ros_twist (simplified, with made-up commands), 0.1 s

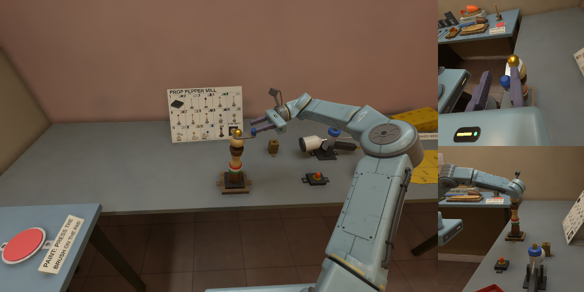R 614 26 325, -23 95 -19, 97 23 0, 34. Camera 24 181 738, 75 -3 -66, -5 -100 0

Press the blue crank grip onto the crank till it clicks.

twist: {linear: {x: -0.014, y: -0.009, z: 0.009}, angular: {x: -0.15, y: -0.03, z: 0.00}}
gripper: {position: 0.000}
